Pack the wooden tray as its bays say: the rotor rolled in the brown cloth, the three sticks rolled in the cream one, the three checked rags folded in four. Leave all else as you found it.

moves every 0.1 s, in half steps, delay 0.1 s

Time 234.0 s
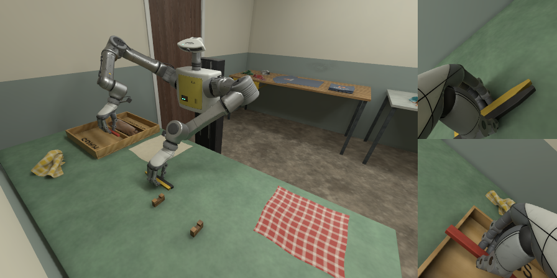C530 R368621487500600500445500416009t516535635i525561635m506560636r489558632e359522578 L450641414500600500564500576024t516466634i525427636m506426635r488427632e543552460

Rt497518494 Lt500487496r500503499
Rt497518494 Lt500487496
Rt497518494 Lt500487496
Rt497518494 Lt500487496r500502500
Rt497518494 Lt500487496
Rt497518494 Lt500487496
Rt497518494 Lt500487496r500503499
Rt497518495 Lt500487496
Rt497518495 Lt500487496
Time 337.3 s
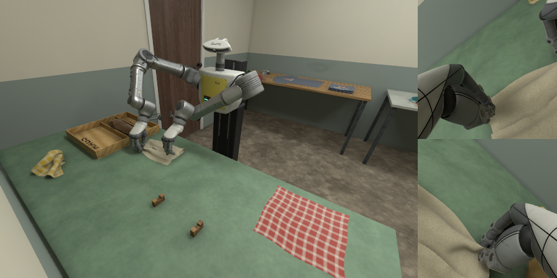C530 R411641474500600499459499409000t518545633i525559635m506557634r488554632e404537564 L454634457498600496550504587000t520445631i521437638m506453632r488445631e548547462

Rt503527487 L496500495t497514503i502502498m501488503r500494500
Rt503527487 L496500495503500500500t498511503i500504498m501492503r500498500
Rt503527487 L496500495t498512503i500500499m501491503r500496500
Rt503527487 L498500496
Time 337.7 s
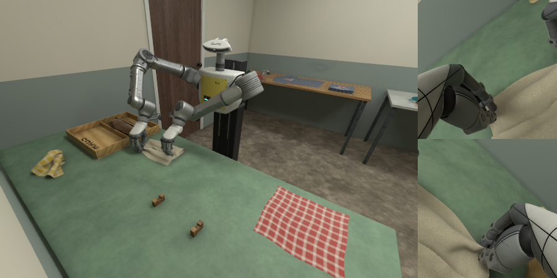C530 R411641474500600499459499409000t518545633i525559635m506558634r488554632e404537564 L454635456498600497550503587000t518455634i525441636m507443634r488441631e547547462

Rt503527487 L497502498500498500500t499507501i500495500m500494501r500495500
Rt503527487 L495502496t500502500i500499500m500498500r500499500
Rt503527487 L496500495501500498500t499504500i500496500m500496500r500496500
Rt503527487 L498500496501500498500t500501500i500499500m500499500r500499500
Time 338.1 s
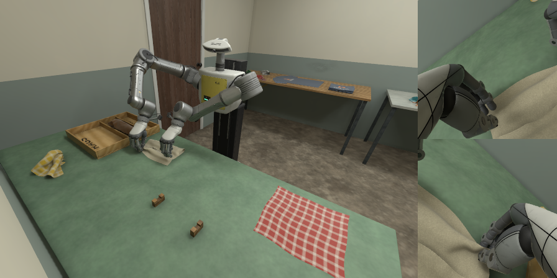C530 R411641474500600499459499409000t518545633i525559635m506558634r488554632e404537564 L453635455498600498549503587008t517461634i525438635m507437636r488437631e547548461

Rt503527487 L498500496t499504500i500496500m500496500r500496500
Rt503527487 L496500495t500501500i500499500m500499500r500499500
Rt503527487 L496500495501500498500t499504500i500496500m500496500r500496500
Rt503527487 L498500496t500501500i500499500m500499500r500499500
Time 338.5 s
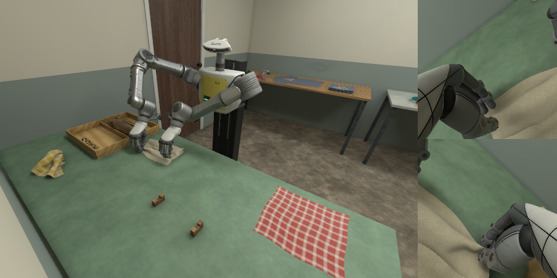C530 R411641474500600499459499409000t518545633i525559635m506558634r488554632e404537564 L452635453499600498549502587014t516464634i525434635m507434636r488434631e546548462

Rt503527487 L498500496t499504500i500496500m500496500r500496500
Rt503527487 L498500496502498501500t499507500i500493500m500494500r500494500
Rt503527487 L498500499t498510500i500490500m500491500r500490500
Rt503527487 Lt498510500i500490500m500490500r500490500
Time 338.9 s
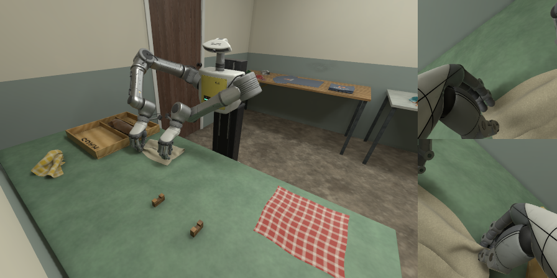C530 R411641474500600499459499409000t518545633i525559635m506558634r488554632e404537564 L452636452499600500548501588027t515471634i525428635m507428636r488428631e546548462

Rt503527487 Li500493500
Rt503527487
Rt503527487
Rt503527487 L500500500
Rt503527487 L498506499
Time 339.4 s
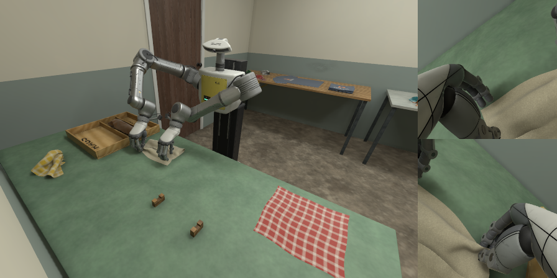C530 R411641474500600499459499409000t518545633i525559635m506558634r488554632e404537564 L452636452499600500548501588043t514479634i525419635m507420636r488419631e546548462

Rt503527487 L498514499
Rt503527487 L498516499
Rt503527487 L498514499
Rt503527487 L500512500e489504501
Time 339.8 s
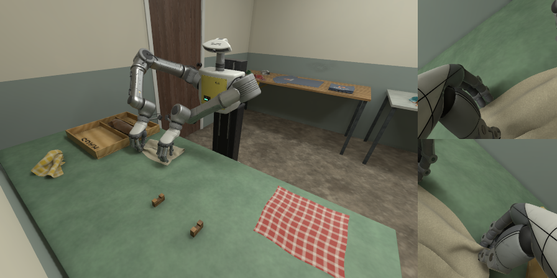C530 R411641474500600499459499409000t518545633i525559635m506558634r488554632e404537564 L451638452499600500548500588044t514479634i525419635m507420636r488419631e545550461

Rt503527487 L500510500e492504501
Rt503527487 L500506500
Rt503527487 L502508501
Rt503527487 L502506501
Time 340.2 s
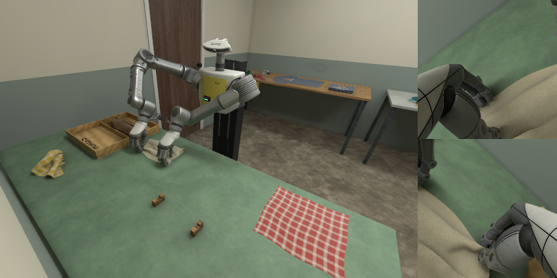C530 R411641474500600499459499409000t518545633i525559635m506558634r488554632e404537564 L451641451499600500548501588044t514479634i525419635m507420636r488419631e544551461

Rt503527487
Rt503527487 L502506501m499499500
Rt503527487 Lt500501499
Rt503527487
Rt503527487
Rt503527487 Lt500498500i500502500m500501500r500502500
Rt503527487 Lt501495500i500505500m500505500r500505500
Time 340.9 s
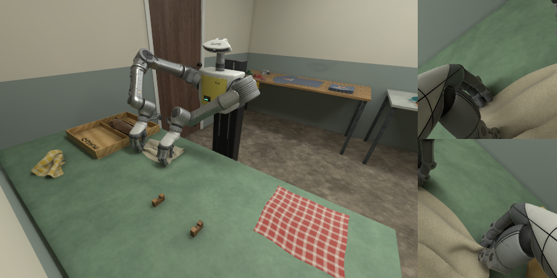C530 R411641474500600499459499409000t518546633i525559635m506558634r488554632e404537564 L451641451499600499548501588044t514480634i525419635m506420635r488419631e544552461

Rt503527487 L502504501501500498500t501491500i500509500m500508500r500508500
Rt503527487 Lt502489500i500511500m500510500r500510500
Rt503527487 Lt502490500i500507500m500504500r500505500
Rt503527487 Lt500498500i500505500m500504500r500505500
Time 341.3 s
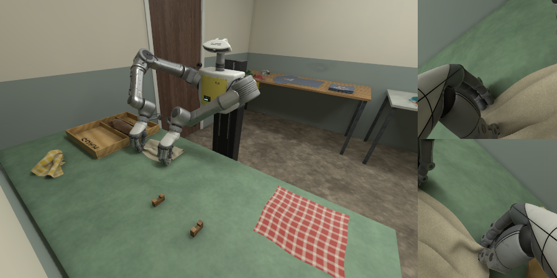C530 R411641474500600499459499409000t518545633i525559635m506558634r488554632e404537564 L451641451499600499548501588029t515472634i525427635m506428635r488428631e544552461

Rt503527487 Lt500498500i500504500m500504500
Rt503527487 Lt500498500
Rt503527487
Rt503527487 Lt500493499i499505499m500501500r500503500
